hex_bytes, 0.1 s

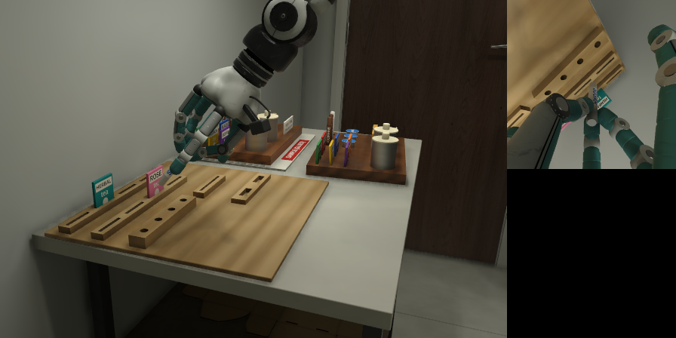R -99 223 739, -61 79 3, -73 -57 38, 8, tips 0 -10 147, 89 -29 145, 7 10 146, -7 10 147, -89 -29 145. Base. Camera 1174, 0 33 95, 100 -1 0

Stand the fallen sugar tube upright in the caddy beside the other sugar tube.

80A7E47E88C47E8807FFF800800800800800800800800800800800800800800800800800800
